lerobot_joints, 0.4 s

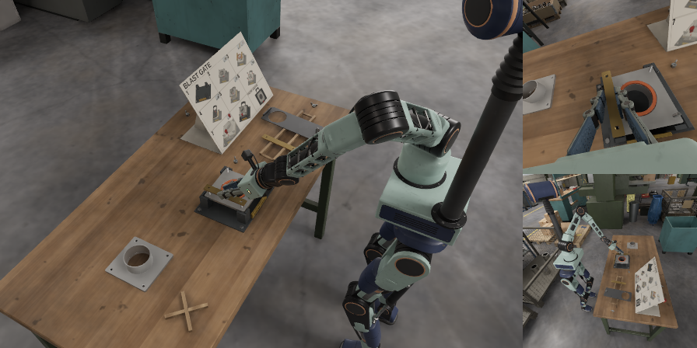R joints -75 50 -43 122 19 -16 -146, 548 251 106, 74 0 -68, 0 -100 0, 22. Torso joints 436. Base. Camera 6 1011 1140, 33 -61 -72, -88 -47 -1
{"j1.pos": -75.3, "j2.pos": 50.1, "j3.pos": -42.8, "j4.pos": 121.8, "j5.pos": 19.1, "j6.pos": -15.7, "j7.pos": -145.8, "grip.pos": 16, "t1.pos": 436.4, "forward.pos": 0.0, "left.pos": 0.0, "turn_left.pos": 0.0}

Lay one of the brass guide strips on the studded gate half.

{"j1.pos": -74.4, "j2.pos": 53.6, "j3.pos": -41.2, "j4.pos": 121.0, "j5.pos": 18.6, "j6.pos": -18.0, "j7.pos": -143.0, "grip.pos": 0, "t1.pos": 437.2, "forward.pos": 0.0, "left.pos": 0.2, "turn_left.pos": 0.0}
